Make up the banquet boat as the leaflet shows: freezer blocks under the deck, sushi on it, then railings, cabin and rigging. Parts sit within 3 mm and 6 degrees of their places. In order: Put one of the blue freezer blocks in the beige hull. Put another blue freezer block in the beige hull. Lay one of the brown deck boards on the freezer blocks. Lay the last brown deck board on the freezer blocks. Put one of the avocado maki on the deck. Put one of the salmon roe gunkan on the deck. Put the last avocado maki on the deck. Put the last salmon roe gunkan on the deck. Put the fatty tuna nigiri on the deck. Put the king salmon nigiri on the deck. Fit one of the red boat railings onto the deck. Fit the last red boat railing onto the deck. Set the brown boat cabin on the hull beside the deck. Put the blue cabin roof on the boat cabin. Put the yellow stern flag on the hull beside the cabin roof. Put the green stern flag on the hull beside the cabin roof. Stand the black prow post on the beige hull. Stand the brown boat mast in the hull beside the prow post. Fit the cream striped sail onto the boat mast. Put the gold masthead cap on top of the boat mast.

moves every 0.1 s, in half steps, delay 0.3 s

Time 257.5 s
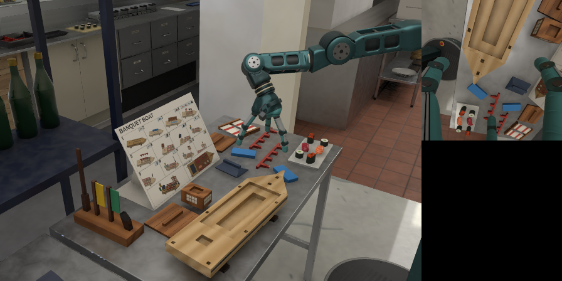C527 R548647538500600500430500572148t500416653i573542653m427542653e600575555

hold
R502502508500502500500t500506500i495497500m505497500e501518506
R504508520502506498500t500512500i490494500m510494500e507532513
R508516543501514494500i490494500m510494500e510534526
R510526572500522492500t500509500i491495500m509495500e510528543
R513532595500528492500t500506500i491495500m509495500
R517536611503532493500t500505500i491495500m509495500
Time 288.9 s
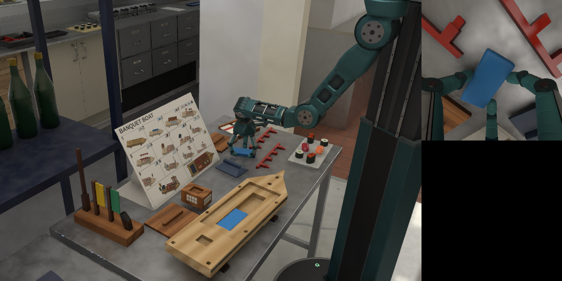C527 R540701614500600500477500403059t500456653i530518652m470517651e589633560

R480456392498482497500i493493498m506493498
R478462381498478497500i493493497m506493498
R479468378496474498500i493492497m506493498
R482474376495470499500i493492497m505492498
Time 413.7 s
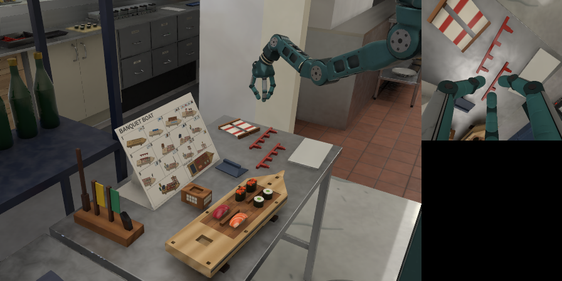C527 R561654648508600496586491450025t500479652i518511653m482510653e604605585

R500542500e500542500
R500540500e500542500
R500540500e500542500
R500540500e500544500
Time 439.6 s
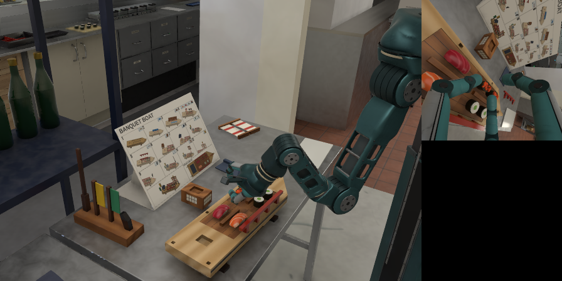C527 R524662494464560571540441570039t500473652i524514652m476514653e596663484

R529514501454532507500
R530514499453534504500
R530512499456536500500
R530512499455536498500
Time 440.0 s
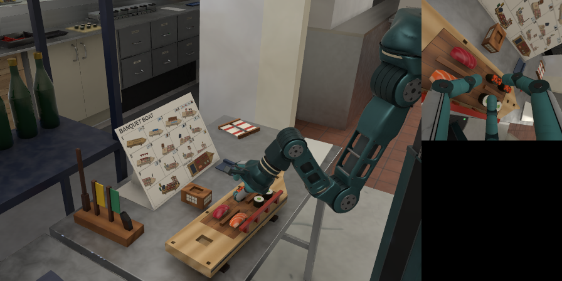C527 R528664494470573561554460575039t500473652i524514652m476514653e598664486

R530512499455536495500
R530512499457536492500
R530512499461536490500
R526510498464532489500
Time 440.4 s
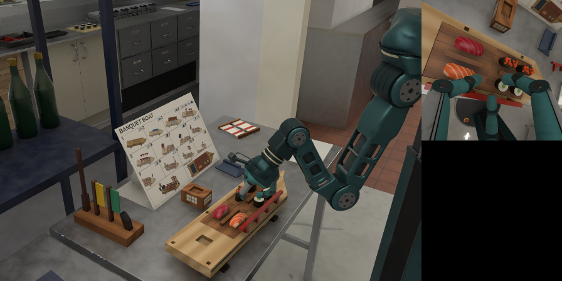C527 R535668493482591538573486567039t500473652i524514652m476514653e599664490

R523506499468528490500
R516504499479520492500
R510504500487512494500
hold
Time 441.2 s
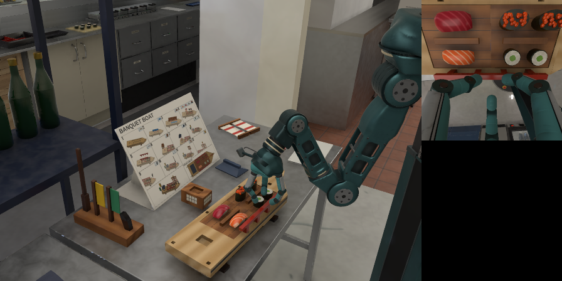C527 R545671492500600500592500538039t500473652i524514652m476514653e602665496

R497516500502500501500
R497522500
R497526500
R497526500
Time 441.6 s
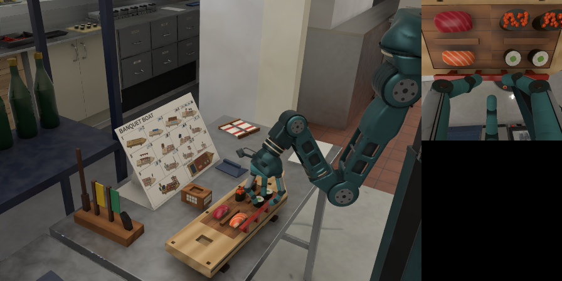C527 R544672492501600500593500538039t500473652i524514652m476514653e602665496

R500524500
R501520498
R502516497
R504510498
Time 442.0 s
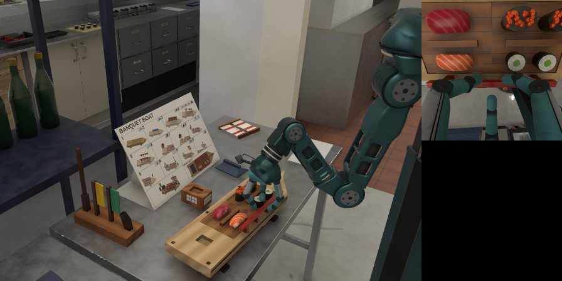C527 R544678492500600500593500538039t500473652i524514652m476514653e606666496

R503506500
hold
hold
hold
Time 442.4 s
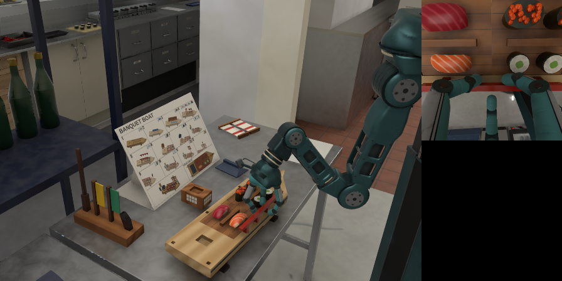C527 R544681491500600500593500538039t500473652i524514652m476514653e610667496

Rm506496501
Rm508495500
Rm509495499
Rm510494497
Rm510494496
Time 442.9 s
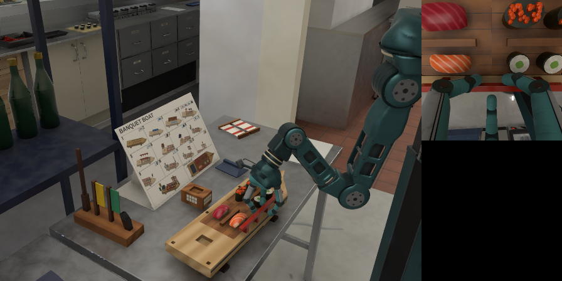C527 R544681491500600500593500538037t500473652i524514652m478513653e610667496

Rm510494496
Rm509495496
Rm509495497
Rm509495497
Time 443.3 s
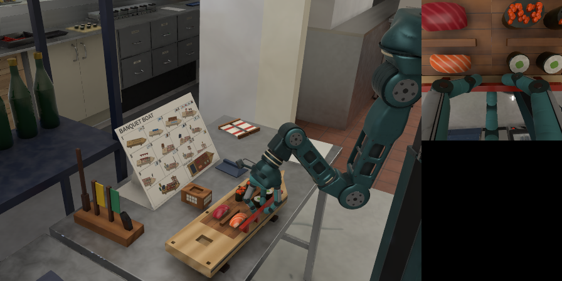C527 R544681491500600500593500538029t500473652i524514652m489506651e610667496

Ri499499500m510494496
hold
hold
R498492499
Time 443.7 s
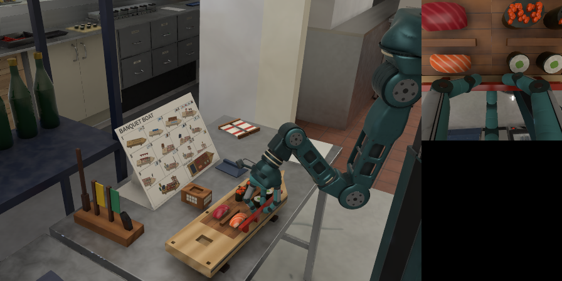C527 R544681491500600500593500538028t500472652i525514652m491505652e610667496

R498482499
R497464498
R491450499500500503500
R465440512503500507500
R435442533504500508500
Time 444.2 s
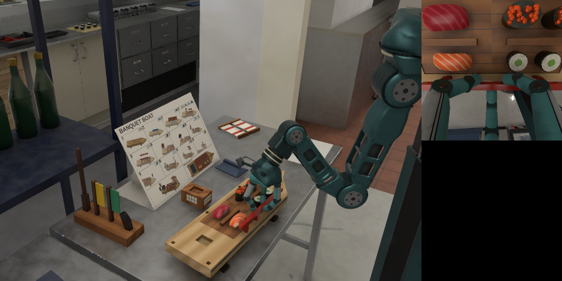C527 R544678491500600500593500538028t500472653i525514653m491505652e609667496

R415460555507498505500
R409486570507494500500
R415512575502496497500
R428532571496500495500
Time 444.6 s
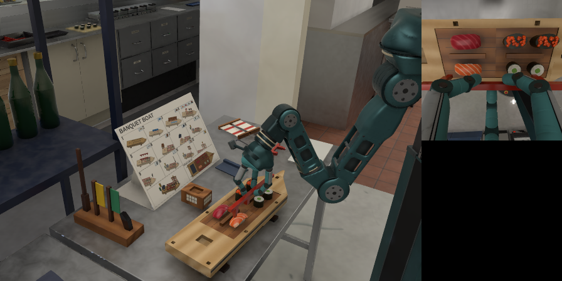C527 R534666496495600503592503538029t500471653i525514653m491505652e595663497

R455540549493502495500
R483540525494504498500
R497528508
R500516500
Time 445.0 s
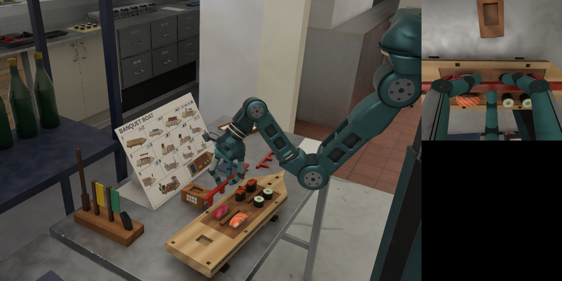C527 R517670511499600503592500540029t500471653i525514653m491505652e582657504

R498506499500500500500
hold
R500500500
hold
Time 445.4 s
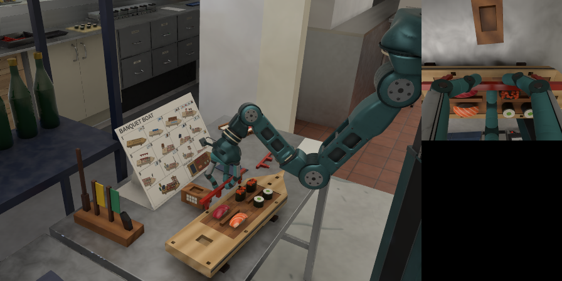C527 R516675513500600501592500538029t500471653i525514653m491505652e583657506

R503500500
R504504498500500503500
R504508498503500507500
R506510499
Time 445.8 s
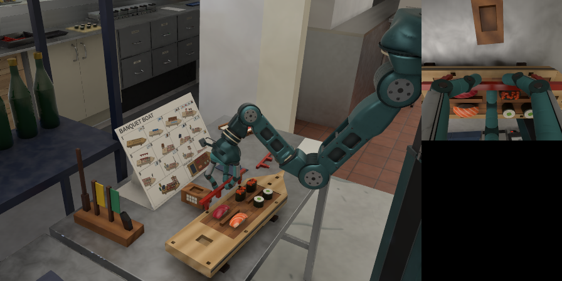C527 R516675513500600500592500538029t500471653i525514653m491505652e583657506

R503508500
R500508500
R500508500
R500508500
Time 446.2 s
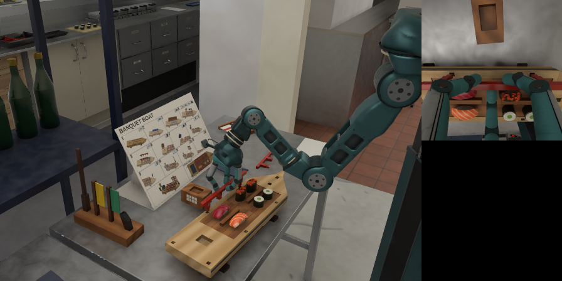C527 R517677513497600502592502538029t500471653i525514653m491505652e586659505

R500508500
R500508500
R500508500
R500510500
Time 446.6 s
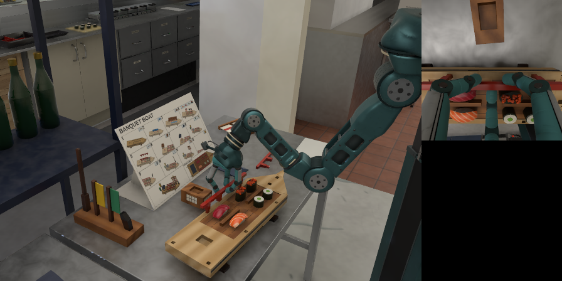C527 R517678513497600502592502538029t500471653i525514653m491505652e587659505

R500510500
R500508500
hold
hold
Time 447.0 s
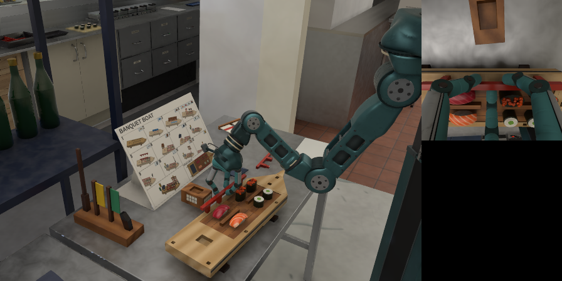C527 R517680513497600502592502538029t500471653i525514653m491505652e588660505

R500502500m508495496
Ri499500500m504498498
Rt500499500i501500500m499500500
hold
Rt500498500i502501500m499501500
Rt500497500i503502500m499501500
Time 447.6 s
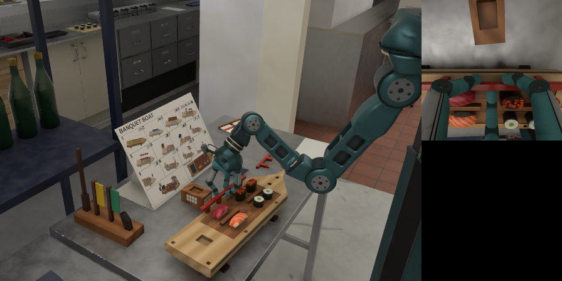C527 R517681513497600502592502538029t500471652i525514653m491505652e588660504

Rt500495500i504502500m497502500
Rt500494500i506503500m488507500
Rt500496500i503502500m485509500
Rt500499500i501500500m486508500
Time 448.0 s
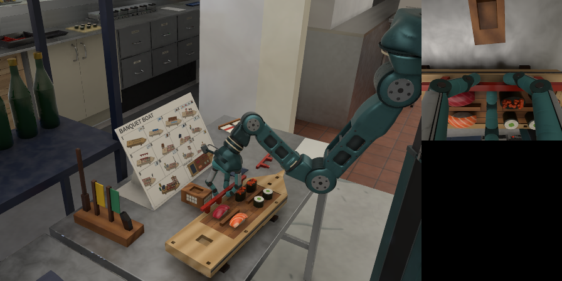C527 R517681513497600502592502538034t500469653i527516653m489506652e588660504

Rt500503500i498499500m491505500
Ri497498500
Rt500503500
hold
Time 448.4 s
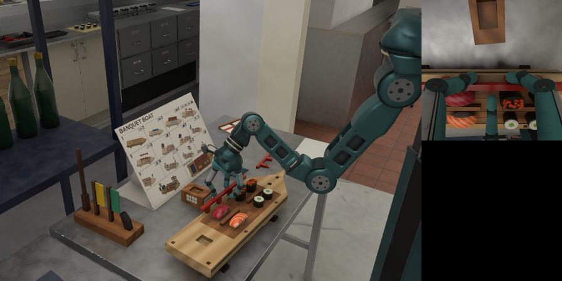C527 R517681513497600502592502538050t500464653i531518653m475514652e588660504

hold
R500492500
R500480500
R502464501
R504454508500502500500
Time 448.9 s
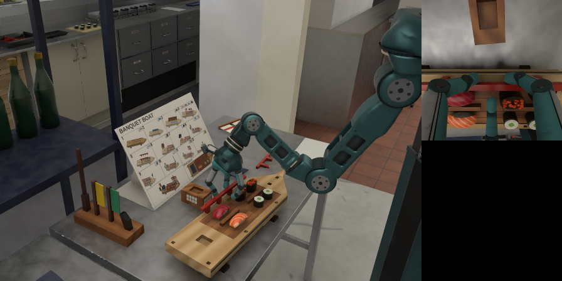C527 R517681513497600502592502538048t500468653i528516653m472516652e588660504

R513460536501510496500
R528474568500520490500
R538492595498526486500
R541504602498528486500
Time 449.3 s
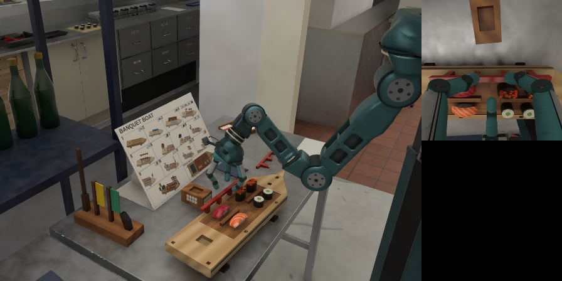C527 R518673514497600502593502537048t500468653i528516653m472516652e585658505

R527504566499518492500
R509502521
hold
hold
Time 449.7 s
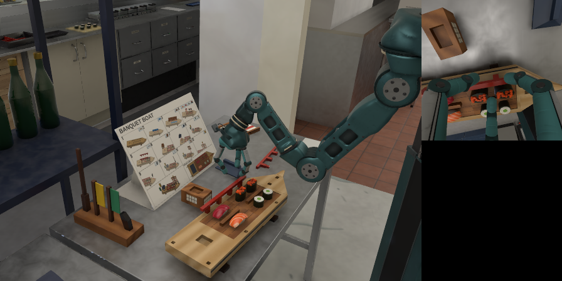C527 R526672534506600500598494519048t500468653i528516653m472516652e584656514

hold
hold
R505502513500504497500t500506500i495497500m505497500
R512506528500510497500t500511500i490494500m509495500
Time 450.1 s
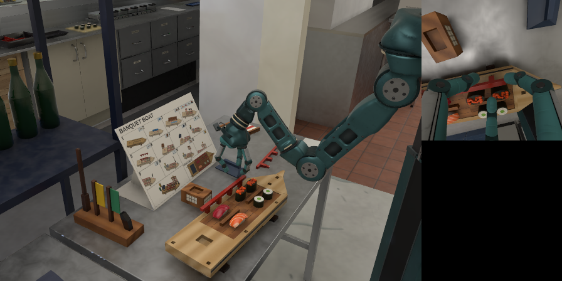C527 R526672534507600500598493519048t500468653i528516653m472516652e584656515

R522510552498516496500t500506498i492495497m507496498
R533516577496522495500t500501500i498499500m501500500
R543518599496528495500t500502500i498499500m503498500
R549520611498532496500t500507499i493496498m507496498
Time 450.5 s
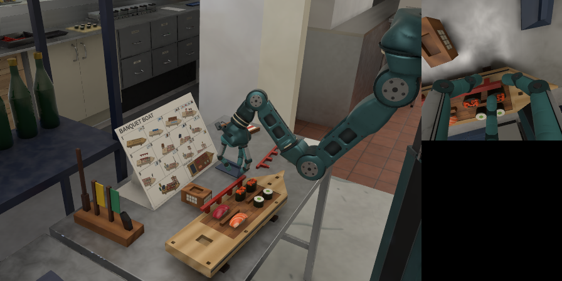C527 R528673538508600499599492514035t500475653i522513653m477513652e585656516

R554520614500534497500t500516494i481489490m519489491
R555520612500534497500t500501500i499500500m501499500
R559520610501532498500t500503499i496498499m504498499
R559520610503530500500t500493504i510506506m491505506
